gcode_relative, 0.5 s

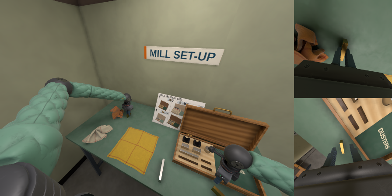R 484 -233 980, 0 -1 -100, 88 -47 1, 42. L 817 523 894, 0 0 -100, -11 -99 0, 14. Base. Head 22 32. Camera 147 35 1611, 78 32 -54, 37 -93 0

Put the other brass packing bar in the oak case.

T1 G91 G1 X-25.6 Y-27.9 Z-24.0 A0.7 B-0.3 C-5.3 S41.8
T2 G91 G1 X-0.2 Y-0.3 Z0.3 A0.0 B0.0 C0.0 S0.0
